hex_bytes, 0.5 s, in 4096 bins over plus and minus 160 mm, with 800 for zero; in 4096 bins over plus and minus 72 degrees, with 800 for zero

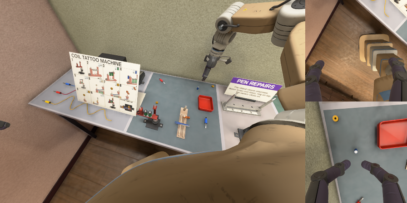R 321 425 502, 0 100 -1, -38 -1 -92, 21, tips 0 -19 146, 0 18 147. L -377 191 53, 0 100 0, 92 0 38, 126, tips 0 75 146, 0 -74 147. Base. Camera 1357, 0 81 59, 100 0 0

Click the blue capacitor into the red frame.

8067FE9E9800800800D4E800800800800800800800800800800800800000800800800800800800800800800
